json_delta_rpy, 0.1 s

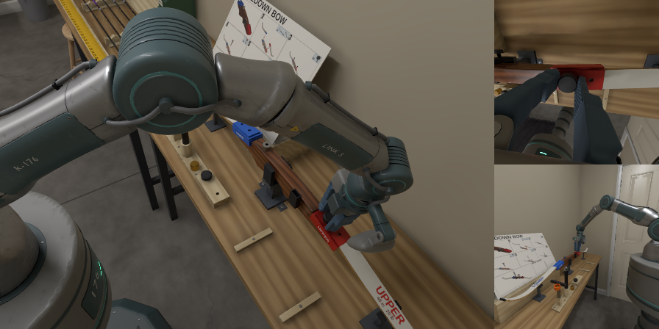R 687 -16 162, -7 20 -98, 2 -98 -20, 30. Base. Camera 389 -381 843, 17 63 -76, 97 -23 3

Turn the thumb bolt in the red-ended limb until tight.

{"arm": {"grip": 0.50}}
